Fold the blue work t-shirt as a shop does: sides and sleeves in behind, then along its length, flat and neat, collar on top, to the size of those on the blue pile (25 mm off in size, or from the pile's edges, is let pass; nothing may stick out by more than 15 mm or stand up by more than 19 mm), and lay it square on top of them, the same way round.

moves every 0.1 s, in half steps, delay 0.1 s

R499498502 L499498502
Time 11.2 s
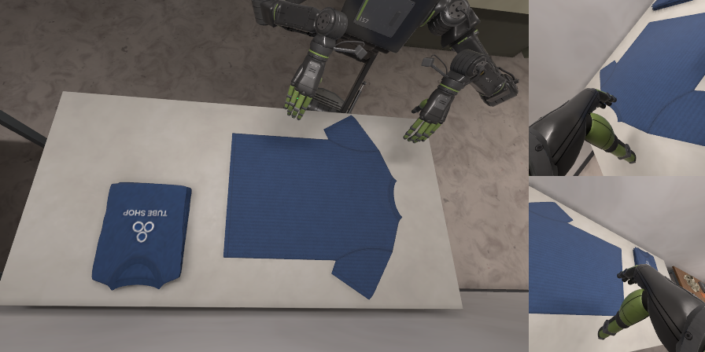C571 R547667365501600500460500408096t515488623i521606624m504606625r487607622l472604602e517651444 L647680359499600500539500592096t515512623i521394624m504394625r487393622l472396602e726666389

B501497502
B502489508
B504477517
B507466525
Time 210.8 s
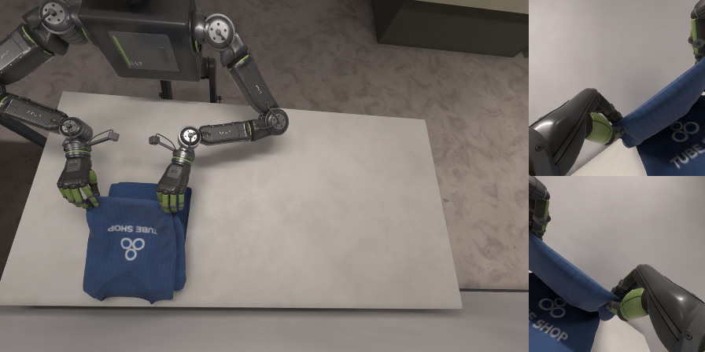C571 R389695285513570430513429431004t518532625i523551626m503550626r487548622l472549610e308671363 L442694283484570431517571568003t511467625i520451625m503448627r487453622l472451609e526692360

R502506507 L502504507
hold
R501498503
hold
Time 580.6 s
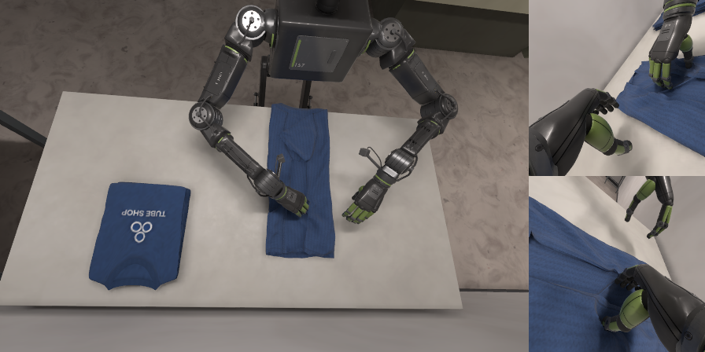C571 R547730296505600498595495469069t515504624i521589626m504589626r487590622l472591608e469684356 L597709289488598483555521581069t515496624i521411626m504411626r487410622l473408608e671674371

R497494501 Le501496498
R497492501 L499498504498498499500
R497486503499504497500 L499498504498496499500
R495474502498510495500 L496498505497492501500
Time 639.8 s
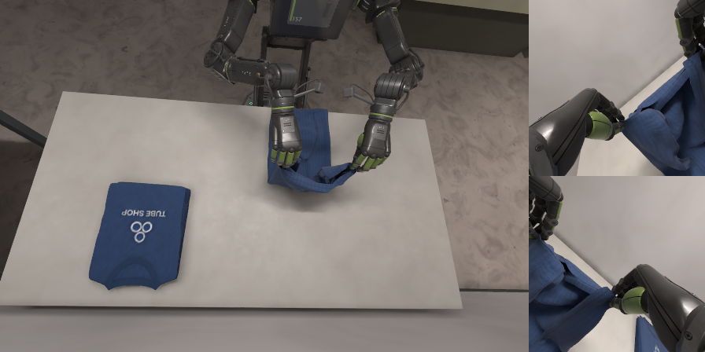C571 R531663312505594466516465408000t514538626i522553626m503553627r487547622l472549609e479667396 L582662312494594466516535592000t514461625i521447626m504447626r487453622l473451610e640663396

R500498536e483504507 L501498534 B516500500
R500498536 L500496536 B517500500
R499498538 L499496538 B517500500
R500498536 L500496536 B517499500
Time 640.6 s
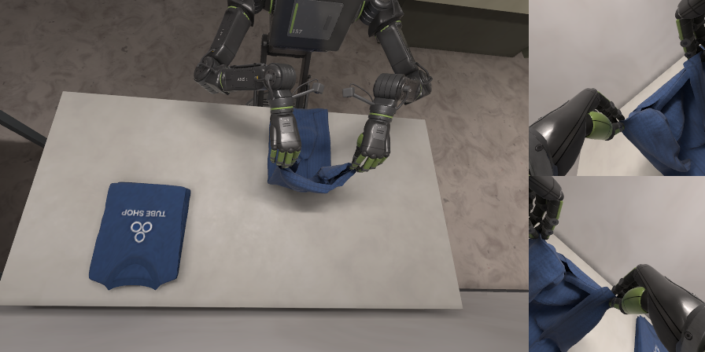C571 R531663312506594466516465407000t514538626i522553626m503553627r487547622l472549609e472670385 L581662311494594466516535592000t514461625i521447626m504447626r487453622l473451610e646666384

R502496537 L500496536 B517500500
R498498535 L499496534 B517500500
R499498534 L501498534 B517500500
R499498534 L499498534 B516500500
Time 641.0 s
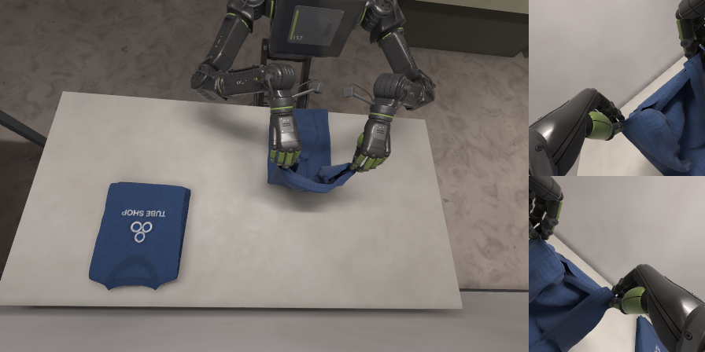C571 R531663312506594466516465408000t514538626i522553626m503553627r487547622l472549609e470672379 L581662311494594466516535592000t514461625i521447626m504447626r487453622l473451610e648667378

R501498534 L499498534 B516500500
R501498534 L501496534 B515500500
R499498532 L501496532 B515500500
R499498532 L499498532 B515500500
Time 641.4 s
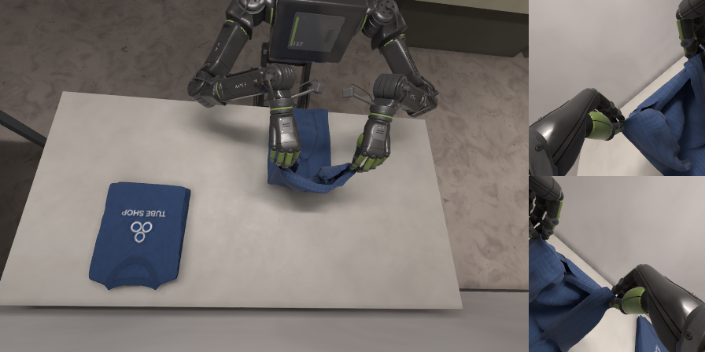C571 R531663312506594466516465407000t514538626i522553626m503553627r487547622l472549609e468673373 L582662311494594466516535592000t514461625i521447626m504447626r487453622l473451610e650668372

R500498530 L499498532e511498506 B515500500
R501498528 L498498529e509494503 B514499500
R501496528e493496502 L499496527 B513499500
R498498529 L499496527 B512500500
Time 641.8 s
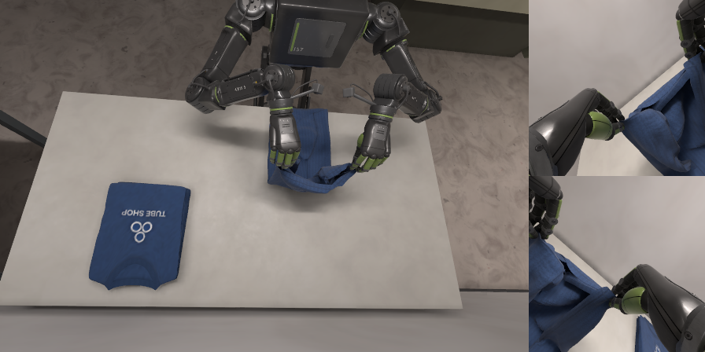C571 R531663311506594466516465407000t514538626i522553626m503553627r487547622l472549609e466673368 L581662311494594466516534593000t514461625i521447626m504447626r487453622l473451610e651667366

R499496527 L501494528 B512500500
R501498526 L501498526 B512500500
R500498523 L501498522 B511500500
R499498521 L499500521 B510500500
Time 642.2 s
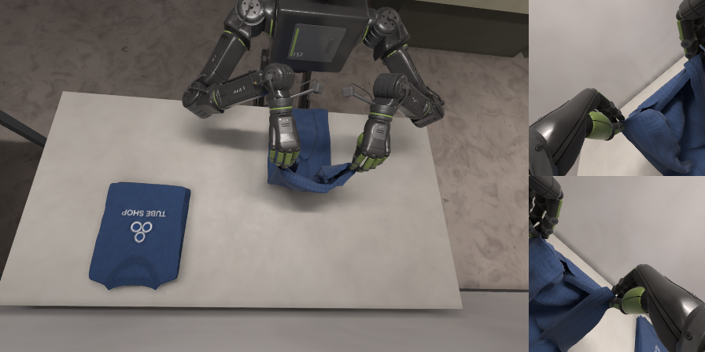C571 R531663312506594466516465408000t514538626i522553626m503553627r487547622l472549609e465673363 L581662311494594466516534592000t514461625i521447626m504447626r487453622l473451610e652667362

R501498522 L499498521 B509500500
R499498521 L499496521 B509500500
R500498519 L500496519 B508500500
R501496515 L501498515 B507500500
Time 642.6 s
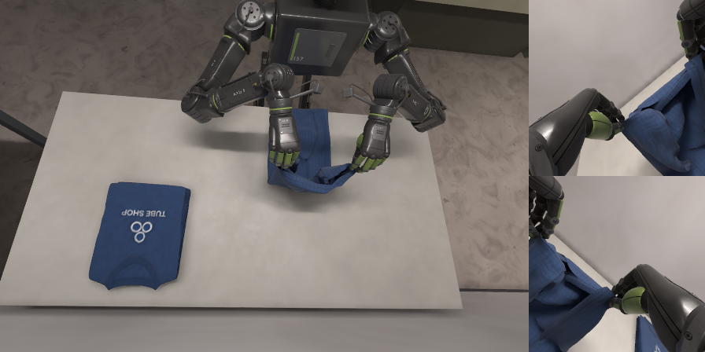C571 R531663312506594466516465408000t514538626i522553626m503553627r487547622l472549609e465673360 L581662311494594466516534593000t514461625i521447626m504447626r487453622l473451610e652667358

R502498513 L501498515 B506500500
R500498513 L499498515 B506500500
R500498513 L500498513 B505500500
R499498510 L499498508 B504500500
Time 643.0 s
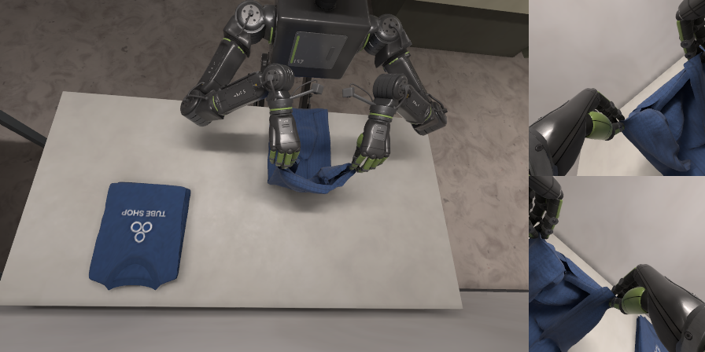C571 R531663311506594466516465407000t514538626i522553626m503553627r487547622l472549609e465673357 L581662311494594466516534593000t514461625i521447626m504447626r487453622l473451610e653667356

R499498508 L500496506 B503500500
R500496506 L500496506 B502500500
R501496504 L500498506
R501498504
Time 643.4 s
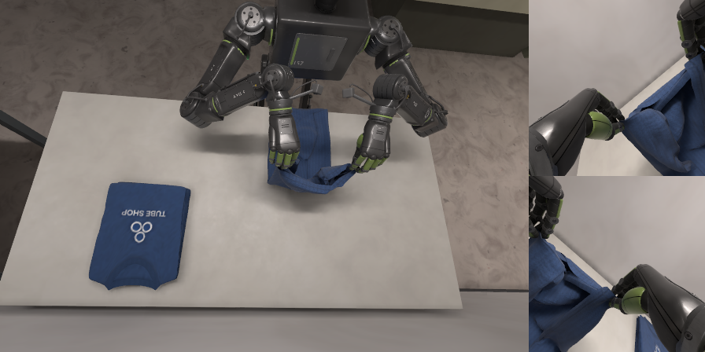C571 R531663311506594466516465407000t514538626i522553626m503553627r487547622l472549609e465673356 L581662311494594466516534593000t514461625i521447626m504447626r487453622l473451610e653667355

R501498504
hold
hold
R497500490 L505500491
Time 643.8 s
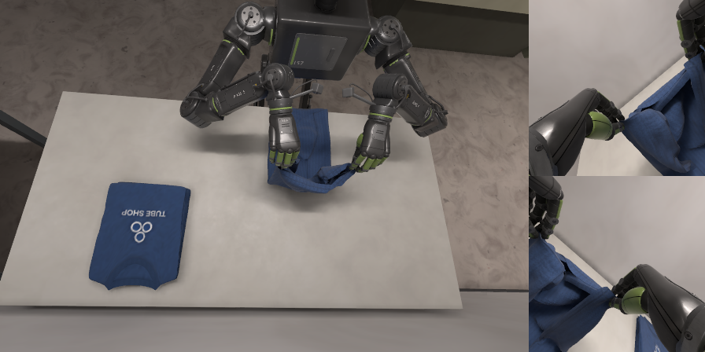C571 R531663311506594466516466407000t514538626i522553626m503553627r487547622l472549609e465673356 L581662311494594466516534593000t514461625i521447626m504447626r487453622l473451610e653667355

R495502479502500501500 L511502481
R494504470 L514504471503500499500
R496504464502498501500 L516506465
R493508459502498501500 L517508464502500501500
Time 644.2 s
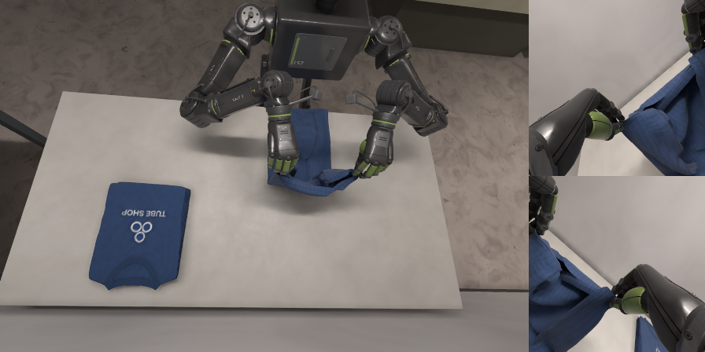C571 R529664305506594468516467407000t514538626i522553626m503553627r487547622l472549609e464674357 L584663305494595468517533593000t514461625i521447626m504447626r487453622l473451610e654668356

R494512458504500501500 L518510462502500501500
R493514455 L517512457503500499500
R493514453503500499500 L516516455503498499500
R494518451504500499500 L512520453504498499500
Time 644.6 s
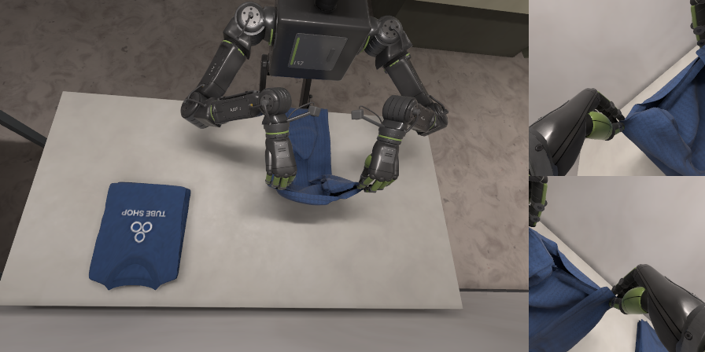C571 R528668295505595471517470406000t514538626i522553626m503553627r487547622l472549609e465674356 L588666295495595470516530594000t514461625i521447626m504447626r487453622l473451610e655669357

R495520449504500501500 L509520450504500499500
R496522450504500501500 L509522450504500499500
R496526452504500501500 L508526452504500499500
R497528454504500501500 L505530455504500499500
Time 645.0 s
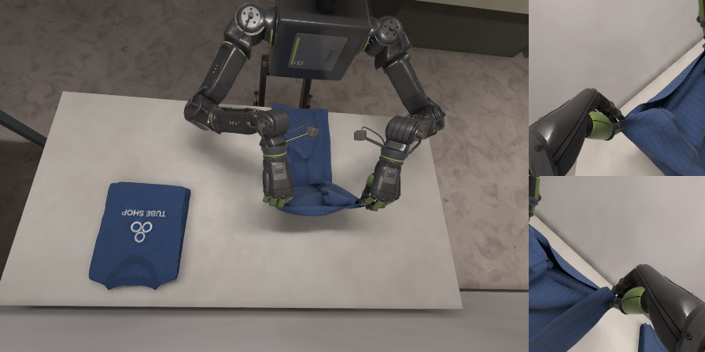C571 R527673283504597475517474405000t514538626i522553626m503553627r487547622l472549609e468675355 L590672283495597474516526595000t514461625i521447626m504447626r487453622l473451610e652671356

R497530454504500499500 L503532456504500499500
R498530457504500499500 L502530458504500499500
R498528463504500501500 L501528462503500499500
R499524468 L499524468503500499500
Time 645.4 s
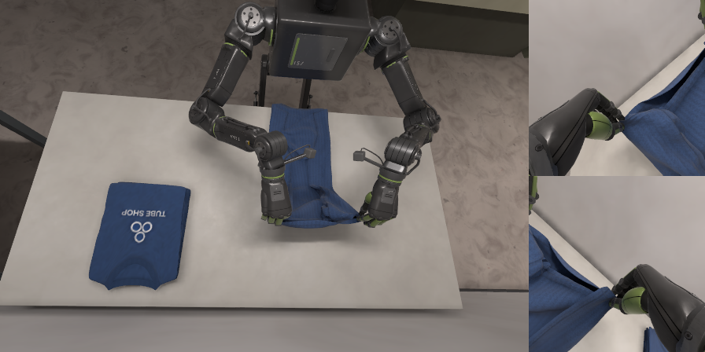C571 R526681273504598479517478404000t514538626i522553626m503553627r487547622l472549609e472676353 L590679274496598478517522596000t514461625i521447626m504447626r487453622l473451610e648672354

R499520474502500501500 L499520474
R500512487 L500510487
L501502498500500500500
hold
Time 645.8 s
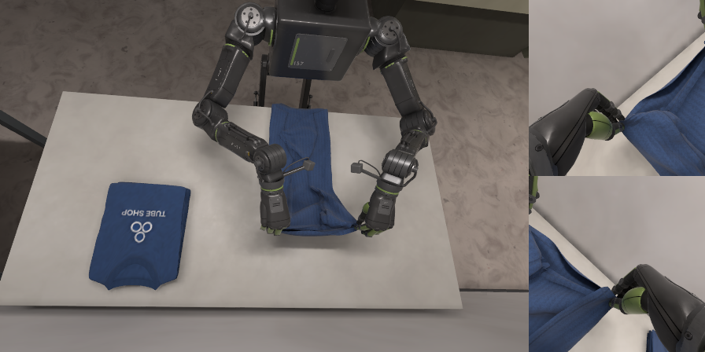C571 R526684270504598480518479404000t514538626i522553626m503553627r487547622l472549609e474676353 L590683270496598479517521596000t514461625i521447626m504447626r487453622l473451610e646672353

hold
hold
hold
R499508491 L498508493
R500518483502500501500 L500518483503500499500
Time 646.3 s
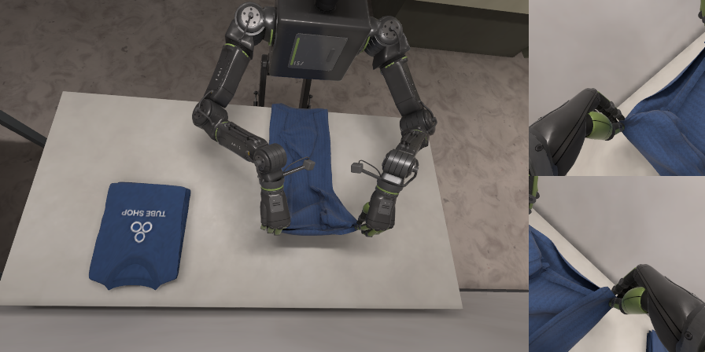C571 R526684269504598479517479404000t514538626i522553626m503553627r487547622l472549609e474676353 L590683270496598479517521596000t514461625i521447626m504447626r487453622l473451610e646673353

R500526477504500501500 L500528477
R501530473 L500530475503500499500
R501534473502500501500 L501534473e484500492
R503536473504500501500 L499536472502500501500
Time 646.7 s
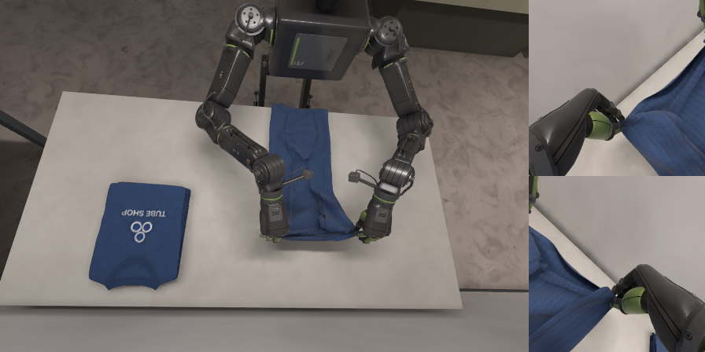C571 R526691263503598482518481403000t514538626i522553626m503553627r487547622l472549609e478677352 L590689264497598482517518597000t514461625i521447626m504447626r487453622l473451610e643673352

R503538473504500501500 L497540473504500499500
R503540473 L496542475
R504542476502500501500 L495542477503500499500
R505542480504500499500 L494542481504500499500
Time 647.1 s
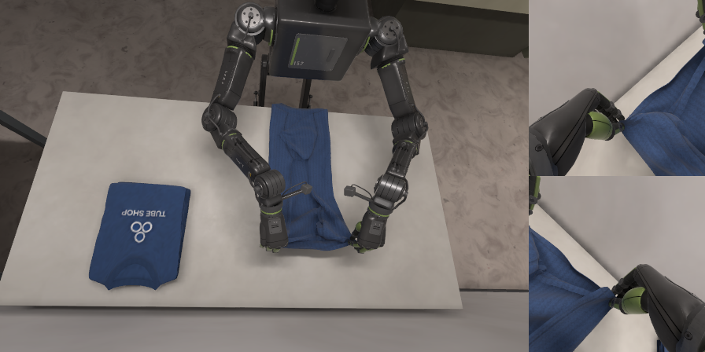C571 R527700257503599485518484403000t514538626i522553626m503553627r487547622l472549609e483678350 L590699257497599485517516597000t514461625i521447626m504447626r487453622l473451610e637675350

R504540482504500501500 L493542483
R506538483504500501500 L495540485503500499500
R505534487 L496536488503500499500
R506532489502500501500 L495532490503500499500
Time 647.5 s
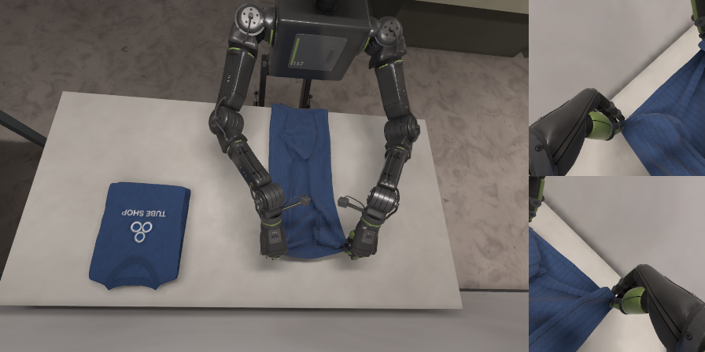C571 R528709253502599488518488402000t514538626i522553626m503553627r487547622l472549609e488678349 L588708253498599488517512598000t514461625i521447626m504447626r487453622l473451610e632676349

R503528492 L496528492
R504520495502500501500 L498522495502500501500
R501512498 L500512500
L499500502
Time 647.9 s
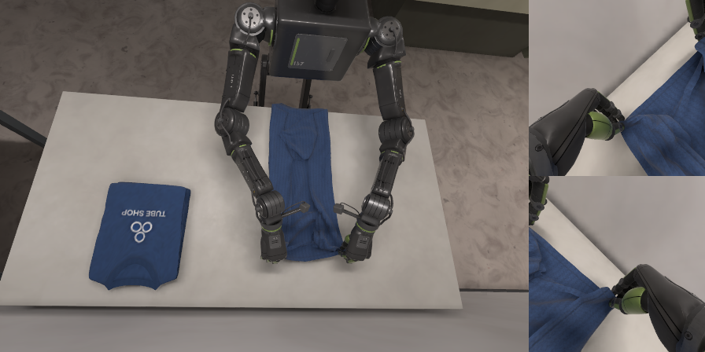C571 R529716251502599490518490402000t514538626i522553626m503553627r487547622l472549609e492678348 L588714251498599490517510598000t514461625i521447626m504447626r487453622l473451610e628677348

R501496504
R501496504
hold
hold
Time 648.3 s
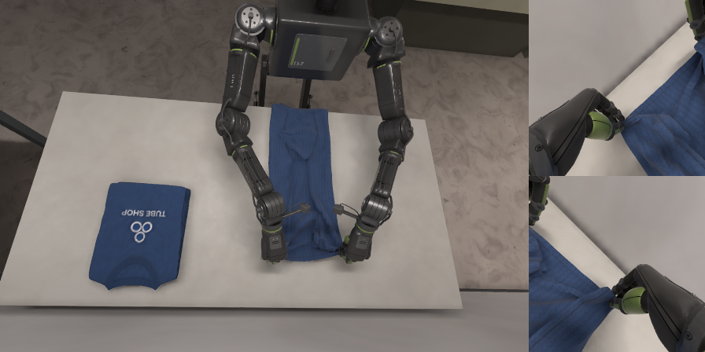C571 R529716251502599490518490402000t514538626i522553626m503553627r487547622l472549609e492678348 L588714251498599490517511598000t514461625i521447626m504447626r487453622l473451610e628677348

hold
L499496502
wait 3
R503506499 L496506499
R504514495502500501500 L495514496503500499500
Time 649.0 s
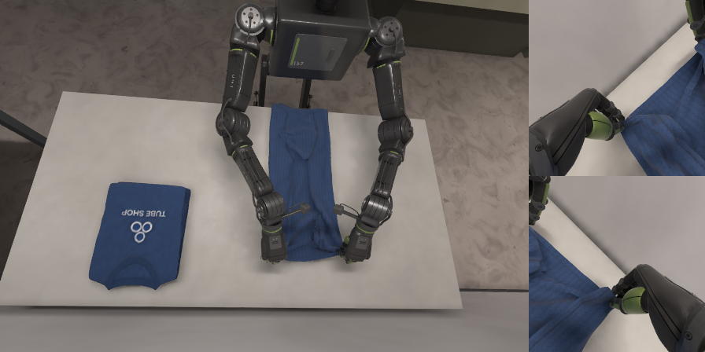C571 R529717250502599490518490402000t514538626i522553626m503553627r487547622l472549609e493678348 L587715250498599490517511598000t514461625i521447626m504447626r487453622l473451610e628677348

R507518492 L492520493
R507520492502500501500 L492522493503500499500
R509522493502500501500 L491524495
R509524493504500501500 L492524493503500499500
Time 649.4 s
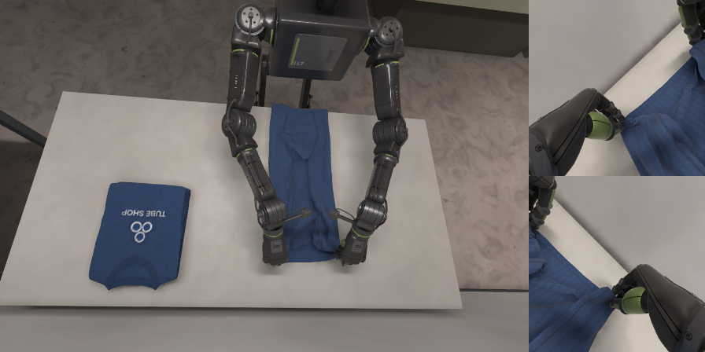C571 R531722248501600492518492402000t514538626i522553626m503553627r487547622l472549609e498677347 L586720248499600492517508598000t514461625i521447626m504447626r487453622l473451610e622676347

R508524494 L491524495
R508522496 L491522497502500501500
R505520498500500500500 L494520498
R504518499503500499500 L494514498
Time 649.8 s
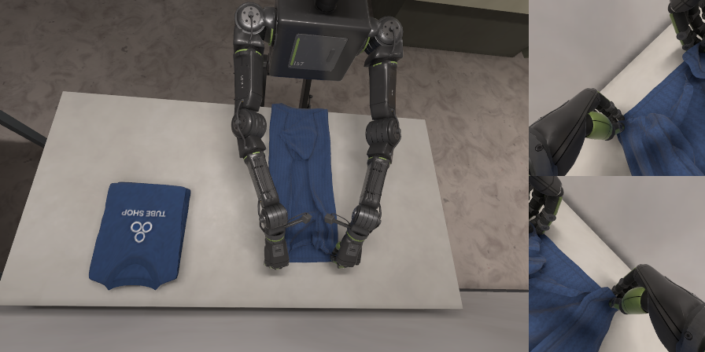C571 R532728246501600494518494402000t514538626i522553626m503553627r487547622l472549609e507673346 L584726246499600494517506598000t514461625i521447626m504447626r487453622l473451610e615675346

R505514504e558458493 L496512501501500498500
R504510508499502502500e556458498 L496508505503500499500
R499504510e537474498 L498502506
Re515492499
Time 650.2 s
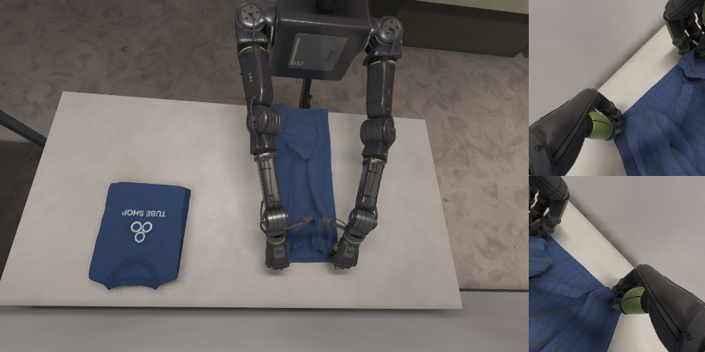C571 R533730246501600495518495402000t514538626i522553626m503553627r487547622l472549609e518665345 L583728246499600495517505598000t514461625i521447626m504447626r487453622l473451610e609672345

hold
hold
L502498507
hold
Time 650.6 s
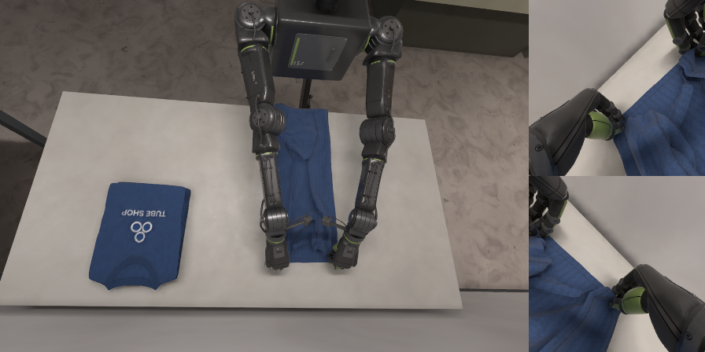C571 R533730246501600495518495402000t514538626i522553626m503553627r487547622l472549609e518664345 L583728246499600495517505598000t514461625i521447626m504447626r487453622l473451610e609672345

Rt502520493i498490496m502492496r500501500 Lt502484494i499510497m501504498r500499500l499499500
Rt501508497i499500499m501502498r499508501l498509501 Lt501495497i500500499m500496499r499492501l499495501
Rt501489499i499513501m501515499r499519501l498521501 Lt501512499i500483501m500486500r499480502l498481501
Rt500477499i499521499m500519499r500527500l501527500 Lt500521499i500477499m500482500r499474500l500473500
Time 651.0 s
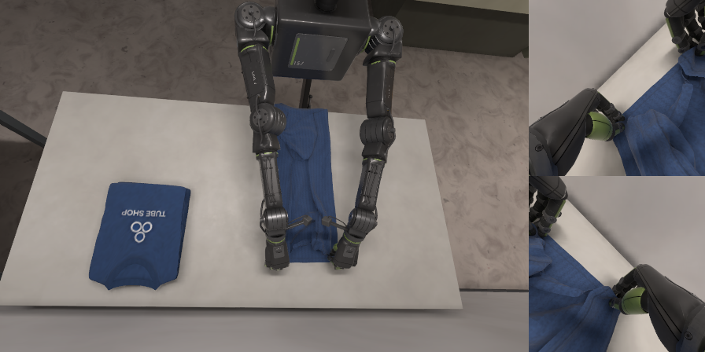C571 R533730246501600495518495402004t515539625i522557627m504558626r486556623l470559611e518664345 L583728246499600495517505598004t515462624i521444627m504442625r486444623l471444611e610673345

Rt500476499i499519499m500515499l502520499 Lt500522500i499479498r501480499l501480499
Rt500486499i500512498m500512499r501511499 Lt500513500m500488500r501490498
Rt500496499m500506499r501504499l501504499 Lm500493500r501495499l501494499
Li500499500
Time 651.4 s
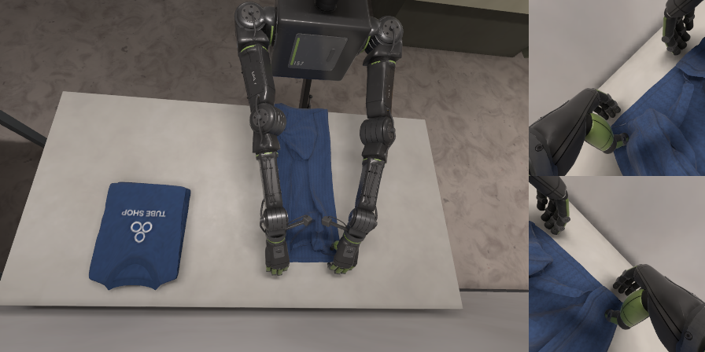C571 R533730246501600495518495402045t515517624i521576625m504576625r487576622l472579609e518664345 L583728246499600495517505598044t515483624i520424625m504424625r487424622l472423610e610673345

Rm500501500
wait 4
Re475520500 L500494506
Re466526499
Re465528498
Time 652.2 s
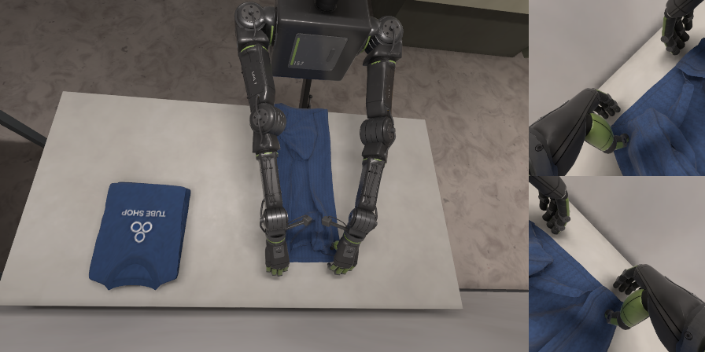C571 R533730246501600495518495402045t515517624i521577625m504577625r488577621l473580609e518664345 L583728246499600495517505598045t515484624i521423625m504423625r487422622l472420609e610673345

R500494506e465528496 L501494504
R498492506 L500492506
R495490507 L498490506
R500482506 L500486506
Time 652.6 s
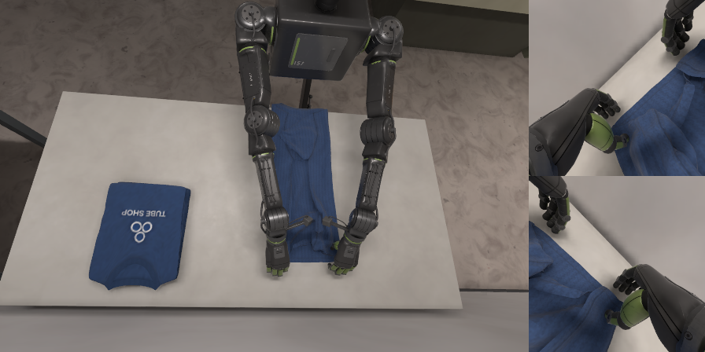C571 R533730246501600495517495402045t515517624i521577625m504577625r488577621l473580609e513668345 L583728246499600495517505598045t515484624i521423625m504423625r487422622l472420609e610672345

R499476510 L501476509
R498472516498500499500 L502472513497500501500
R498470518 L500470517
R497466520499498497500e453506502 L502468520497500501500
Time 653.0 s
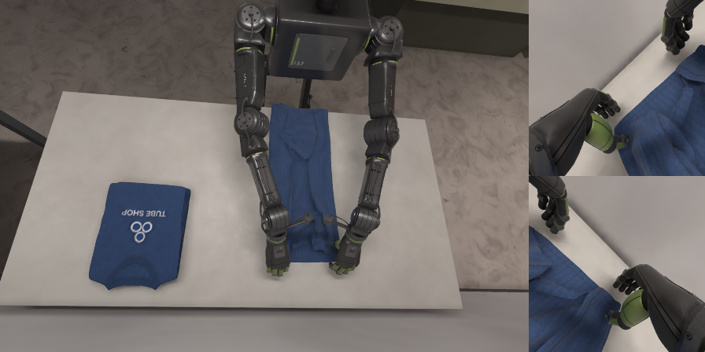C571 R533725247500600494517494402045t515517624i521577625m504577625r488577621l473580609e502672346 L583723247499600494517506598045t515484624i521423625m504423625r487422622l472420609e617675346

R498462523497498497500e451504502 L503464520
R498462525e456500504 L505464523498500499500
R498462523498500499500 L503462522498500499500
R497464520 L503468520e525492502
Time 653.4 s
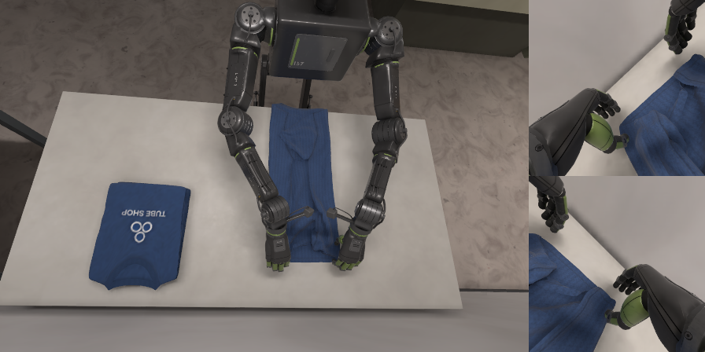C571 R532718251502600492518492402045t515517624i521577625m504577625r488577621l473580609e491673347 L584716251499600492517508598045t515484624i521423625m504423625r487422622l472420609e625677347

R498472518e485504505 L503472516497500501500
R499484510 L503484510
L502494505
hold
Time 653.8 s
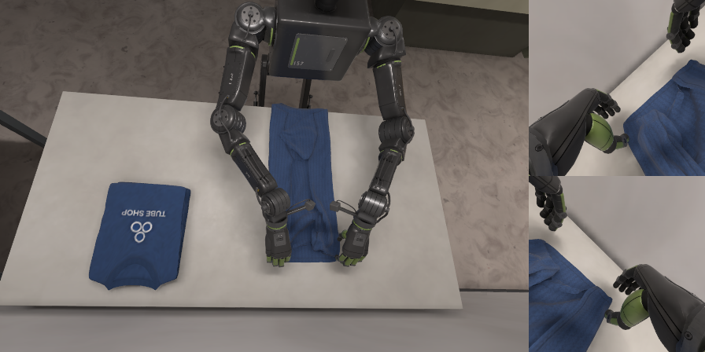C571 R532713253502600492518492402045t515517624i521577625m504577625r488577621l473580609e489673347 L585712253498600491517509598045t515484624i521423625m504423625r487422622l472420609e629676348

L499498502
hold
hold
R501494504
hold
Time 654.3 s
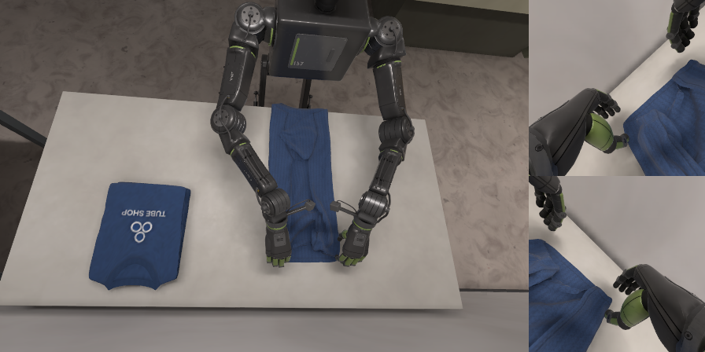C571 R532713253502600492518492402045t515517624i521577625m504577625r488577621l473580609e489673347 L585712253498600491517509598045t515484624i521423625m504423625r487422622l472420609e629676348

hold
hold
R499498504
R499498508 L499496508 B502500500
R499498515 L499496515 B505500500
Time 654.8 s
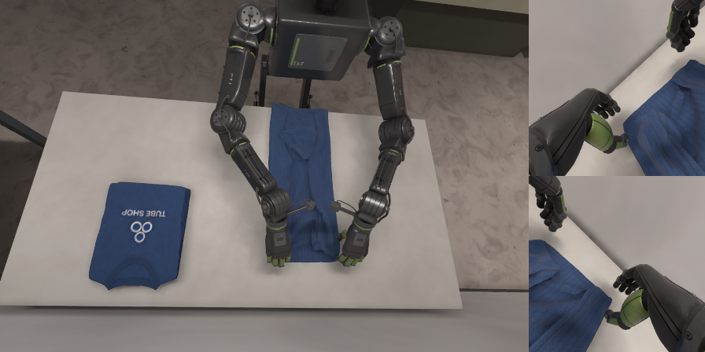C571 R532713254502600492518492402045t515517624i521577625m504577625r488577621l473580609e488673347 L584712254498600491517509598045t515484624i521423625m504423625r487422622l472420609e629676348

R500498517 L500498517 B508500500
R501500522 L501500522 B511500500
R500500525 L500498525 B513500500
R498500529 L501496528 B514500500
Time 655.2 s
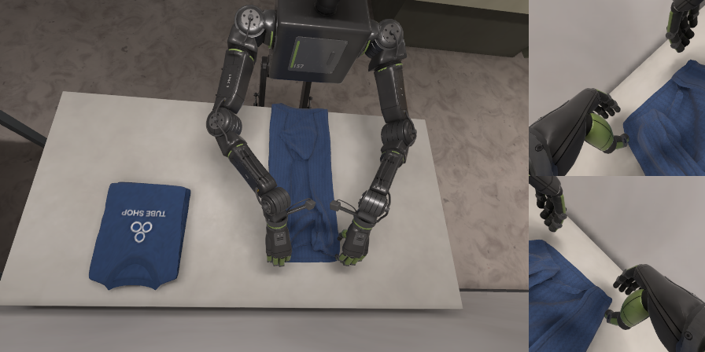C571 R532713253502600492518492402045t515517624i521577625m504577625r488577621l473580609e484675344 L584712253498600491517509598045t515484624i521423625m504423625r487422622l472420609e633678345

R499496532 L500496530 B514500500
R499496532 L499496532 B513501500
R500498530 L498496529 B512501500
R500498525 L500498525 B511500500
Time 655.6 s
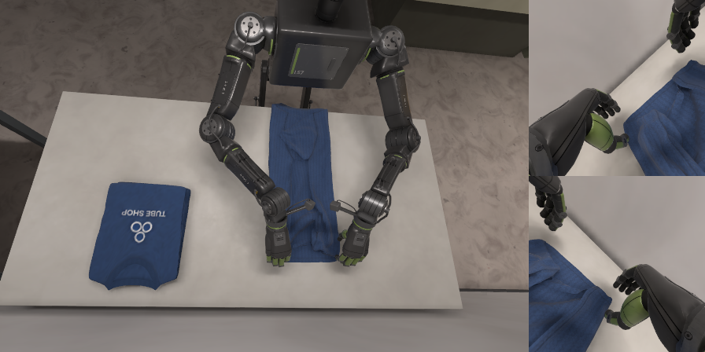C571 R532713254501600492518492402045t515517624i521577625m504577625r488577621l473580609e479678341 L585712254498600491517509598045t515484624i521423625m504423625r487422622l472420609e638681342

R500496519 L502498520 B509500501
R499498515 L499498515 B507500501
hold
L501496504
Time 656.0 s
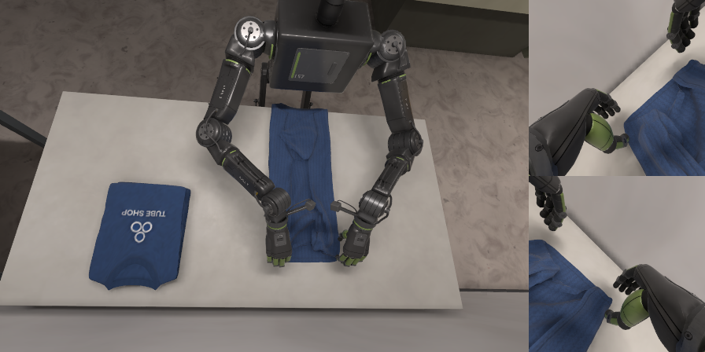C571 R532713253502600492518492402045t515517624i521577625m504577625r488577621l473580609e477679339 L585712253498600491517509598045t515484624i521423625m504423625r487422622l472420609e639682340

hold
hold
R499498502
hold
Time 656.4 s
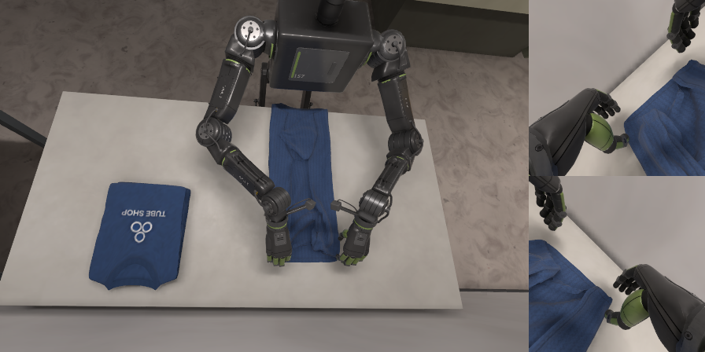C571 R532713254501600492518492402045t515517624i521577625m504577625r488577621l473580609e477679339 L585712254498600491517509598045t515484624i521423625m504423625r487422622l472420609e639682340

hold
hold
hold
R498498506498494499500 L487502502498510499500
R495500509496488499500 L473506499497520501500
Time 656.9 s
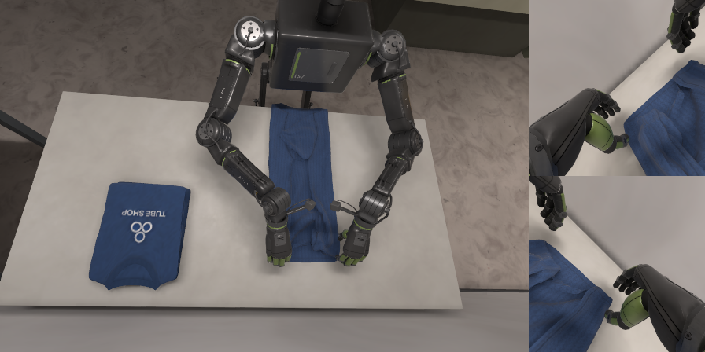C571 R532713254502600492518492402045t515517624i521577625m504577625r488577621l473580609e477679339 L585712254498600491518509598045t515484624i521423625m504423625r487422622l472420609e639682340

R492500510494486498500 L463510497497524501500
R493500513494484498500 L461510497497528501500
R495502513492480497500 L461512497497532503500
R496502511492478497500 L465514496495534502500
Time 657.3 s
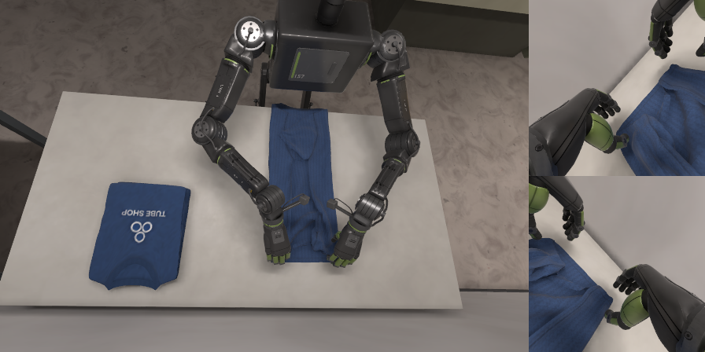C571 R531714256504599488530488405045t515517624i521577625m504577625r488577621l473580609e472681342 L576714252496599490537511592045t515484624i521423625m504423625r487422622l472420609e635682339

R498502512494480498500 L466518499495534502500
R500502511494482498500 L473518499497532501500
R501504509494486498500 L477520500497526501500
R504502508496490499500 L478520501497520501500
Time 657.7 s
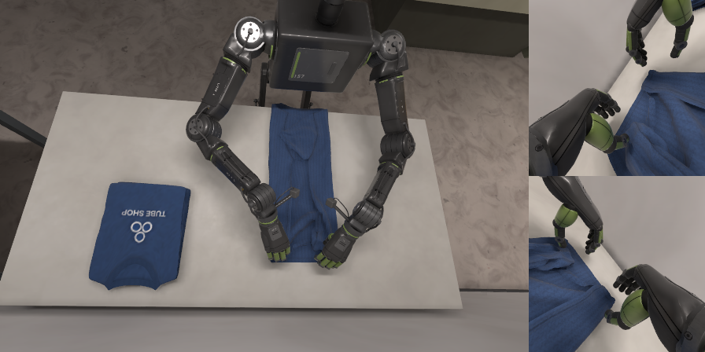C571 R531715257508598484543482412045t515517624i521577625m504577625r488577621l473580609e468682344 L569719251492599489558514580045t515484624i521423625m504423625r487422622l472420609e631683338

R506502508496492499500 L484522503500516500500
R504502506497492497500 L489520502500516500500
R502502505499494497500 L495518502500512500500
L497514503500508500500
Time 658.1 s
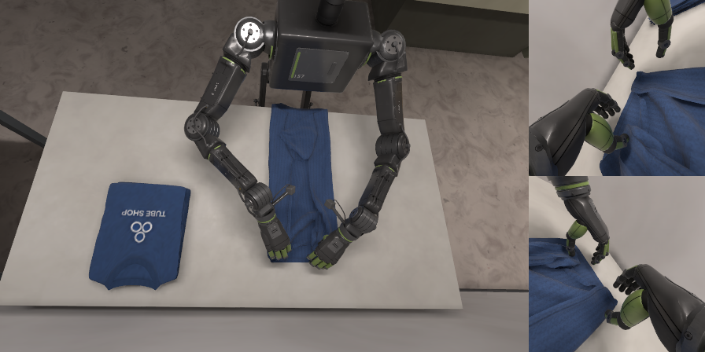C571 R532716258510598482548479415045t515517624i521577625m504577625r488577621l473580609e467683345 L566724251491599490568514572045t515484624i521423625m504423625r487422622l472420609e628684337

R501498503500498500500 L499510502
L501510503
L501508503
L501506503
